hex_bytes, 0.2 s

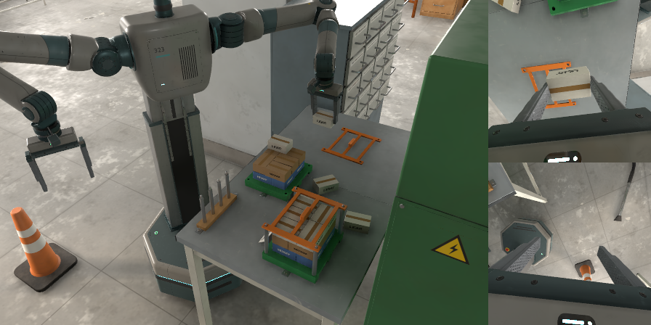R -581 787 970, 0 100 0, -90 0 -43, 128. L 296 895 1455, 10 99 13, -81 1 58, 83. Base. Camera 1070, -3 61 79, 100 4 0

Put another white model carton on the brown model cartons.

801804802800800800000A0F8CE72B8008008006A4800800800
